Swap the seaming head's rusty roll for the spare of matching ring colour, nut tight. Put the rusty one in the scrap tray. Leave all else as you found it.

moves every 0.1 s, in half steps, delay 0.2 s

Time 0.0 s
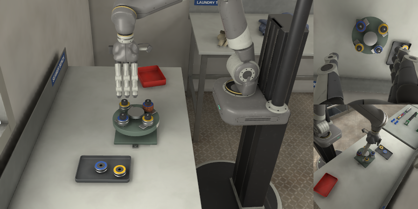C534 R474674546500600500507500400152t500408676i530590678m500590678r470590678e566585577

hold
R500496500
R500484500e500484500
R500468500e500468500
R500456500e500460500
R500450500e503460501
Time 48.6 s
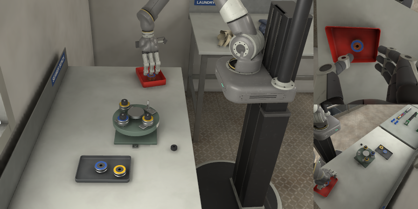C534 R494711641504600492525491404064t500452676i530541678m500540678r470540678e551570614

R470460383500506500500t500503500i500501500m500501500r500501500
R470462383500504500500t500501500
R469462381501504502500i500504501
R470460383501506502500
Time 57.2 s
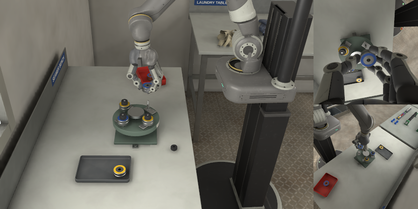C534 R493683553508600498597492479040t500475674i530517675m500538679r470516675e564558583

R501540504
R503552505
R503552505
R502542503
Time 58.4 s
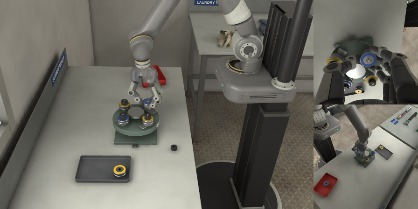C534 R494706555508600499597492479040t500474674i530517675m500538679r470516675e549565584

Rt500508498i500498499m500490498r500498499
R503500501t500499500i500501500m500501500r500501500
Rt500498500i500502500m500502500r500502500
R500502500t500497500i500503500m500503500r500503500
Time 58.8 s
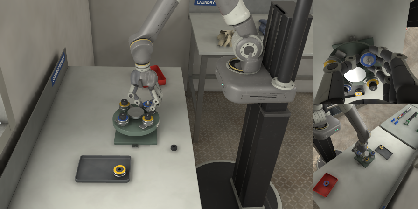C534 R494708555508600498597492479041t500473675i530518675m500538679r470516675e548565584

Rt500496500i500504500m500503500r500504500
R500500500t500486500i500521501m500511499r500522502
Rt500482501i500529502m500512499r500530503
Ri500525502m500507499r500527502
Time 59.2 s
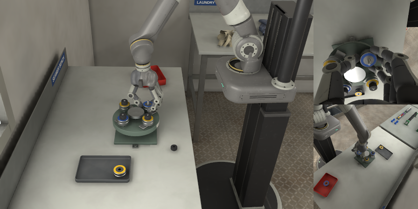C534 R494708555508600498597492479049t500470675i530522675m500542679r470520675e548565584

Ri500511501m500500499r500511501
Ri500501501m500495500
Rm500495500r500498500
R503498501
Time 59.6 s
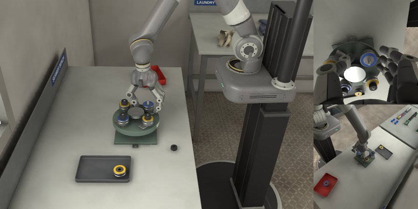C534 R494708555508600498597492479073t500454676i530548678m500550678r470548678e548565584

R503494501r500499500
R504488499
R505476497500502500500
R507460493500506500500
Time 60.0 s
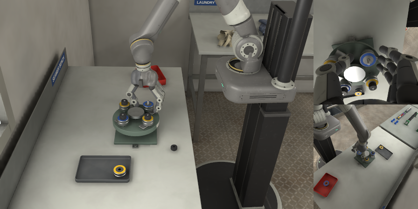C534 R494707555508600498597492479070t500453676i530546678m500546678r470546678e549565584

R517456479500524500500t500508500i500491500m500492500r500492500
R533462456500548500500t500512500i500488500m500488500r500488500
R546476439501562502500i500488500m500488500r500488500
R550490431501570502500t500509498i500495499m500495499r500496499
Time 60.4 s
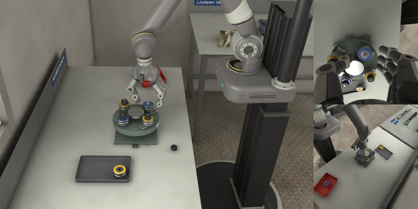C534 R497699551507600497594492466063t500456676i530542678m500542678r470542678e558560581

R552500430500574500500t500502500i500497500m500498500r500498500
R550504434500572500500t500509498i500495499m500495499r500496499
R545508437500570500500t500499501i500499500m500500501r500501501
R544510440500568500500t500505500i500497500m500497500r500498500
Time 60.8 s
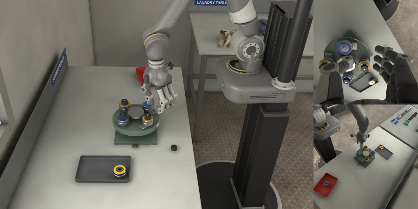C534 R508697536504600495562494422046t500465675i530533678m500534678r470535677e565557574

R538522446500570500500t500497501i500501500m500500501
R532538455500570500500r500499500
R528546462502570499500
R524556467502570499500
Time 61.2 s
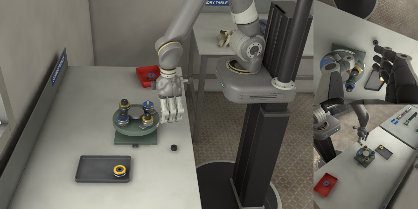C534 R517701523501600495514495401041t500467675i530531678m500532678r470533678e566558567

R522566471500572500500e480526437
R518566476500568500500
R514552481501552502500
R508534490501534502500
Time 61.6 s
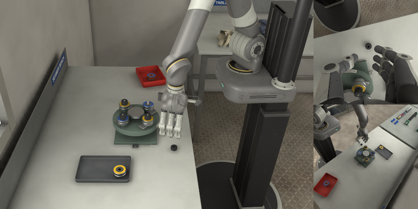C534 R522715516499600497461496408043t500465676i530532678m500532678r470533678e561563554

R504514495500516500500
hold
hold
hold
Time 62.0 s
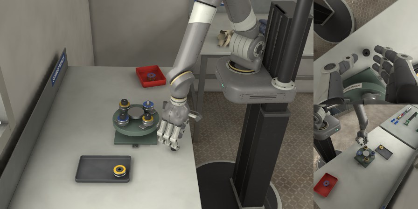C534 R524721513498600498441497419043t500465676i530532678m500532678r470533678e560566549

hold
R501506502
R501514502
R499524503
R498530501
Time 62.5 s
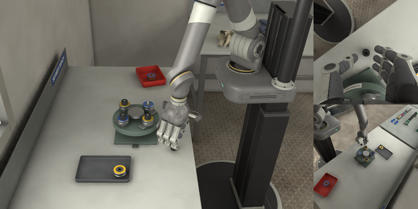C534 R524722514498600498442497419043t500465676i530532678m500532678r470533678e559566548

R498530501
R501526502
R501518502
R500510500
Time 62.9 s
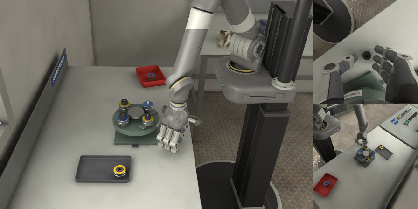C534 R523728514498600498442497419043t500465676i530532678m500532678r470533678e555570545

hold
hold
Rt500503500i500496500m500495499r500497500
Rt500511500i500489500m500487499r500489500
Ri500489500r500489500
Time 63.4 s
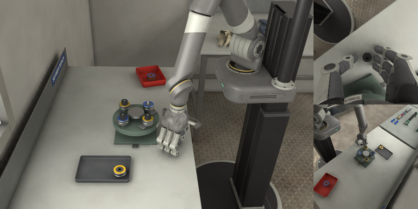C534 R524730514498600498442497419043t500465675i530532678m500532678r470533678e555571544

Rt500511500i500490500m500495500r500489500
Rt500504500i500495500m500496500r500496500
Rt500499500i500501500m500499500r500501500
Rt500512495i500495498m500491497r500495498
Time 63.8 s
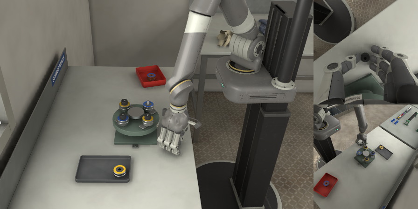C534 R524730514499600498442498419025t500474676i530521678m500522678r470521678e555571544

Rt500527488i500488495m500484494r500487495
Rt500536482i500482493m500479492r500482493
Rt500531484m500477491
Rt500526487i500491497m500469488r500491497
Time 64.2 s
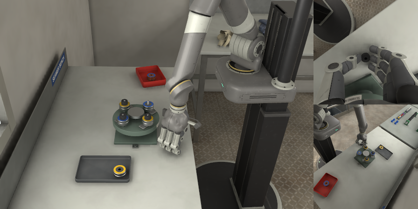C534 R524730514498600498442497419021t500480673i530513675m500524678r470513675e555571544

Rt500519492i500497500m500470491r500497500
Rt500515494i500501501m500471491r500501501
R500502500t500511496i500504502m500473492r500504502
R500496500t500507498i500506503m500476493r500506503
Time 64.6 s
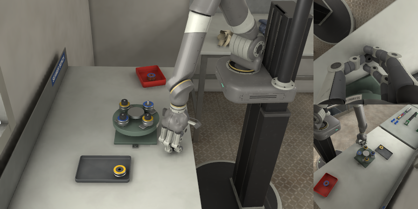C534 R524730514498600497442497419020t500487671i530502671m500530680r470502671e555571544

R500486500500498500500t500504499i500507503m500478494r500507503
R498464504500488500500t500502500i500506503m500480495r500506503
R494442509500476500500t500502500i500505502m500482495r500505502
R489420517500454500500t500502499i500504501m500484495r500504501
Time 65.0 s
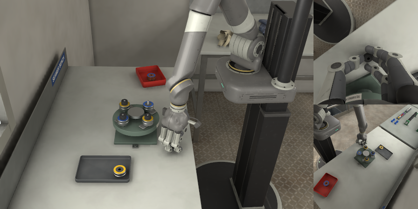C534 R523727514498600497443497418021t500483674i530508674m500527680r470509674e557568547

R484408523500432500500t500502499i500504501m500487496r500504501
R482410527502426499500t500502499r500504501
R480418528502428499500t500505498m500486495r500502500
R477426530502428499500t500511496i500498499m500484494r500498499
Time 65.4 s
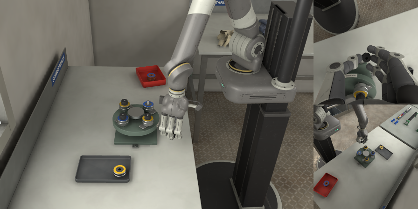C534 R521709518499600496480496402022t500478676i530513676m500523679r470514676e565559563

R472444540502428499500t500514495i500497499m500484494r500496499
R464462550502430499500t500516494i500496499m500483494r500495499
R459474554502430499500i500497499
R456482560500428500500m500481494
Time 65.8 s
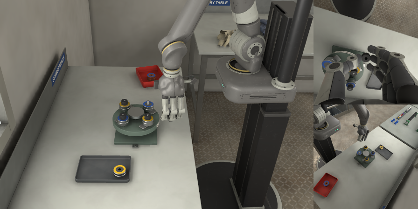C534 R515695526500600497535497406021t500478675i530512675m500523679r470513675e570556572

R452488565500428500500t500512496i500499500m500483494
R450492569500428500500t500509497i500501501m500484495r500501501
R448492570502426499500t500507498m500485495r500502501
R452492568503428501500t500506498i500502501r500503501
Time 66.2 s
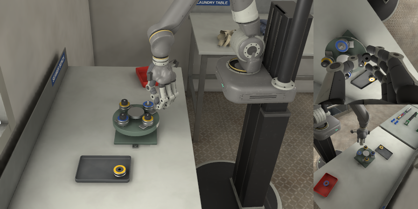C534 R505691540502600497578497438021t500479675i530510675m500524679r470510675e568556578

R462494554501442502500t500505499i500502501m500486496
R475496538500460500500t500504499i500503501m500487496r500503501
R487498520500480500500
R496498505501494502500
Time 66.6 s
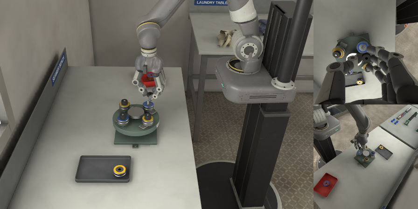C534 R496690553503600499598497482022t500478676i530512676m500523679r470513676e564558582

Rt500504498m500489496
R502500499i500501500r500501500
Rt500505498m500488496
Rt500509498i500499500m500487496r500499500
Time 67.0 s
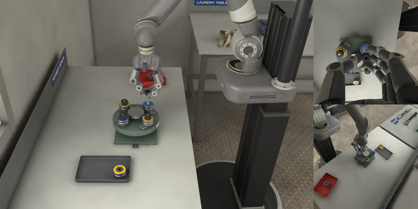C534 R495689555503600499599497487022t500476676i530514677m500522679r470514677e564557583

Rt500513496i500497499m500485495r500497499
Rt500515495i500496499r500496499
Rt500513496
Rt500510497i500499500m500486496r500499500
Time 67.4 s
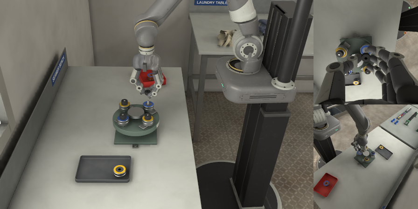C534 R495689555503600499599497487021t500478676i530512676m500522679r470512676e564557583

Rt500505498i500502501m500487496r500502501
R500506500500496500500t500503499i500504501m500489497r500504501
R502512499500494500500t500502499i500504501m500490497r500504501
R502522499500490500500i500503501r500503501
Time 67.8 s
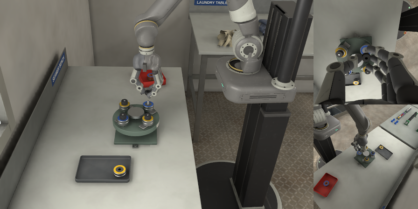C534 R495690555503600499599497488022t500477676i530512676m500523679r470513676e564558583

R502528499500488500500t500505499m500489497
R502530499500490500500t500508498i500499500m500488496r500499500
R502528499500494500500t500510497i500498499m500488496
R500522500t500509497e486506493
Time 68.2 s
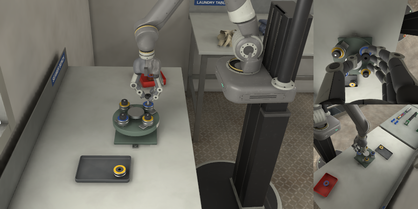C534 R495696555503600500600497496022t500476676i530515677m500522679r470515677e560559583

R500518500t500508498m500490497
R500512500t500506498i500501500
R501506502r500501500
R501502502t500505498m500491497
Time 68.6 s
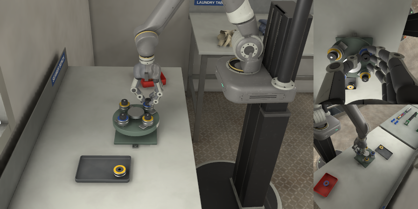C534 R495700554503600500600497497022t500476676i530513676m500522679r470514677e557561582

R500502500500498500500
Rt500506498m500489496
Rt500508497i500499500r500499499
Rt500510497i500498500m500487496r500498499
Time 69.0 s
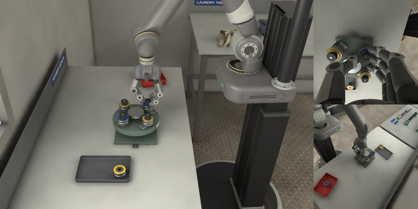C534 R495700554503600500600497498022t500476676i530513677m500522679r470514676e557561582

Rt500511497
R501500502500502500500r500498500
R501500502500514500500
R501500502500532500500t500509497m500488496r500500501
R501500502500564500500t500507498i500501501m500489497r500501501
R501502502500594500500t500504499i500502501m500491498r500503501
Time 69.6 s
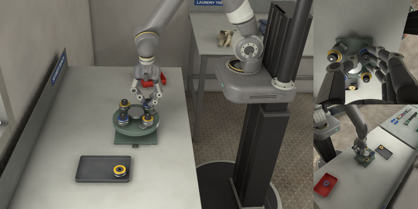C534 R495700554503600499599497486022t500477676i530512677m500522679r470513677e557560581

R501500502500606500500t500503499i500503501m500492498
R501500502500606500500r500503500
R501502502500606500500t500503499i500502500m500493498r500502500
R501502502500606500500
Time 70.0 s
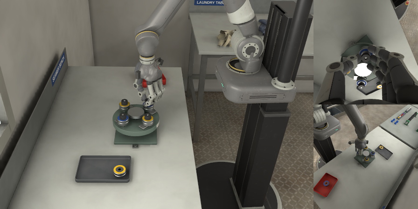C534 R496700555502600497562497421023t500476676i530515678m500522679r470516677e559560578

R501500502500604500500t500505498m500491497
R501500502500602500500t500506498i500499500m500489497r500498500
R501502502500600500500t500507497i500498499
R500500500500600500500t500508497m500488496r500497499
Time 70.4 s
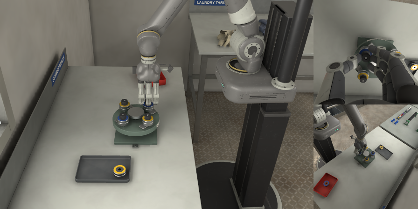C534 R496700555499600497486497401022t500477676i530516677m500522679r470516677e561559575

R500500500500600500500t500507498m500489497
R500500500500600500500m500488496
R500500500500600500500t500508498i500499500m500487496
R501500502500600500500
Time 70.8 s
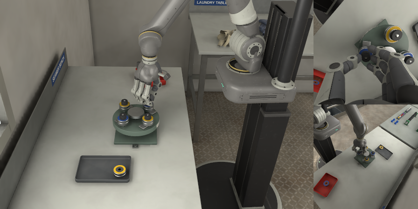C534 R496700555497600498421497439022t500477676i530514677m500522679r470514677e563559571

R501500502500600500500e507502471
R500502500500600500500t500507498m500489497
R500502500500600500500t500506498i500501500m500490497r500501500
R499500503500600500500t500505498
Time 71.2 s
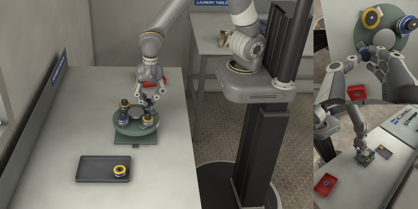C534 R496700554497600500401497511022t500477676i530513677m500522679r470514676e565559565

R498500501500602500500
R500502500500604500500t500506498m500489496
R500502500500606500500t500509497i500499500m500489496r500499500
R500500500500610500500t500511497i500498500m500488496
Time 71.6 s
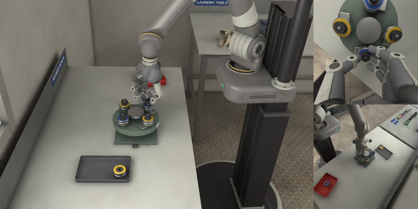C534 R496700554498600502438497578022t500476676i530514677m500521679r470515677e565560560

R500500500500610500500t500512496r500498499
R500502500500614500500
R498502501500614500500t500510497m500489497r500499500
R499500503500614500500t500509497i500501500r500501501
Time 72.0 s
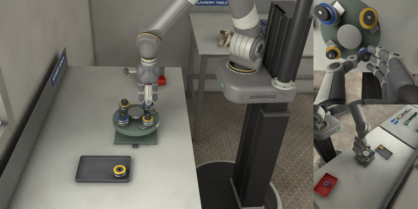C534 R496700554500600503519497598022t500476676i530512677m500521679r470513676e566562553

R499500503500614500500t500508498m500490497
R501502502500616500500t500507498e504520452
R501502502500616500500i500501500r500501500
R499502503500614500500t500506498m500491497
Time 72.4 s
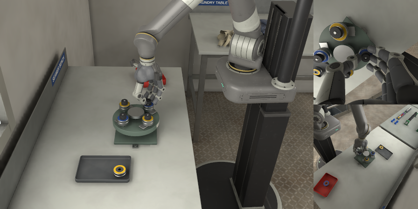C534 R496700554502600501588497547022t500476676i530513677m500522679r470514677e567565543

R499502503500602500500i500501500r500501500
R501502502500582500500e507532445
R501502502499556498500t500502499m500496499e507534445
R501500502500528500500t500499500m500499500e503526462
